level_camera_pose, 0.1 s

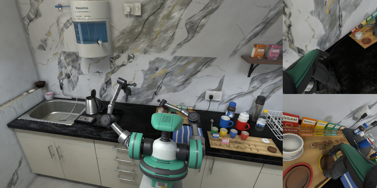R 284 974 1430, 1 100 1, 88 -2 47, 53, tips 15 11 124, 24 78 125, 6 80 125, -10 43 56, -22 42 51. L -124 702 1338, 0 100 0, -20 0 -98, 96, tips 15 12 123, 21 -106 124, 4 -106 125, -13 -107 122, -28 -104 102. Base. Camera 1010, 0 45 89, 100 1 0
R571744608501600501588498547053t500500500i500500500m500500500r500500500l500500500 L469676584500600500480500402096t500500500i500500500m500500500r500500500l500500500 B500500500

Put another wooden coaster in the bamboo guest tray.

R571745608501600501588498547038t501512499i499494499m500493499l501499500
